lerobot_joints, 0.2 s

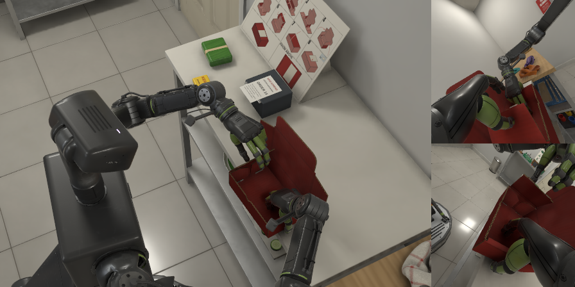R joints 72 25 -79 81 101 -64 -50, 481 -9 866, 0 1 -100, -13 99 1, 70, tips 15 4 124, 24 91 125, 6 87 124, -10 41 65, -22 40 58. L joints 28 44 -18 114 96 -58 -35, 449 115 997, 22 -54 -82, -30 76 -58, 65, tips 14 -7 124, 23 -87 125, 6 -86 125, -10 -40 66, -22 -39 60. Torso joints 397. Base. Camera 89 -696 2244, 18 58 -80, 95 -32 -2
{"right_j1.pos": 71.6, "right_j2.pos": 25.2, "right_j3.pos": -79.0, "right_j4.pos": 80.6, "right_j5.pos": 100.9, "right_j6.pos": -64.0, "right_j7.pos": -50.2, "right_grip.pos": 73, "right_thumb_x.pos": 15.2, "right_thumb_y.pos": 4.0, "right_thumb_z.pos": 124.3, "right_index_x.pos": 23.8, "right_index_y.pos": 91.4, "right_index_z.pos": 125.0, "right_middle_x.pos": 6.2, "right_middle_y.pos": 86.6, "right_middle_z.pos": 124.0, "right_ring_x.pos": -9.7, "right_ring_y.pos": 40.6, "right_ring_z.pos": 64.5, "right_little_x.pos": -21.6, "right_little_y.pos": 39.7, "right_little_z.pos": 58.1, "left_j1.pos": 27.9, "left_j2.pos": 43.9, "left_j3.pos": -17.5, "left_j4.pos": 114.3, "left_j5.pos": 96.1, "left_j6.pos": -58.0, "left_j7.pos": -35.0, "left_grip.pos": 67, "left_thumb_x.pos": 14.4, "left_thumb_y.pos": -7.0, "left_thumb_z.pos": 124.2, "left_index_x.pos": 23.3, "left_index_y.pos": -86.8, "left_index_z.pos": 125.4, "left_middle_x.pos": 6.0, "left_middle_y.pos": -86.3, "left_middle_z.pos": 125.4, "left_ring_x.pos": -9.8, "left_ring_y.pos": -40.3, "left_ring_z.pos": 65.8, "left_little_x.pos": -21.5, "left_little_y.pos": -39.0, "left_little_z.pos": 59.7, "t1.pos": 396.8, "forward.pos": 0.0, "left.pos": 0.0, "turn_left.pos": 0.0}

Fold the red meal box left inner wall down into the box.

{"right_j1.pos": 71.4, "right_j2.pos": 24.3, "right_j3.pos": -81.1, "right_j4.pos": 79.8, "right_j5.pos": 98.6, "right_j6.pos": -64.4, "right_j7.pos": -49.3, "right_grip.pos": 71, "right_thumb_x.pos": 15.3, "right_thumb_y.pos": 4.5, "right_thumb_z.pos": 124.5, "right_index_x.pos": 23.4, "right_index_y.pos": 91.2, "right_index_z.pos": 125.0, "right_middle_x.pos": 6.5, "right_middle_y.pos": 85.7, "right_middle_z.pos": 125.7, "right_ring_x.pos": -9.9, "right_ring_y.pos": 40.8, "right_ring_z.pos": 64.0, "right_little_x.pos": -21.4, "right_little_y.pos": 39.4, "right_little_z.pos": 57.5, "left_j1.pos": 25.4, "left_j2.pos": 46.7, "left_j3.pos": -12.3, "left_j4.pos": 114.8, "left_j5.pos": 102.5, "left_j6.pos": -59.5, "left_j7.pos": -38.0, "left_grip.pos": 63, "left_thumb_x.pos": 14.6, "left_thumb_y.pos": -10.1, "left_thumb_z.pos": 124.3, "left_index_x.pos": 23.3, "left_index_y.pos": -86.9, "left_index_z.pos": 125.4, "left_middle_x.pos": 5.9, "left_middle_y.pos": -86.4, "left_middle_z.pos": 125.4, "left_ring_x.pos": -9.9, "left_ring_y.pos": -40.4, "left_ring_z.pos": 65.2, "left_little_x.pos": -21.0, "left_little_y.pos": -39.1, "left_little_z.pos": 58.9, "t1.pos": 396.3, "forward.pos": 0.0, "left.pos": 0.1, "turn_left.pos": 0.0}
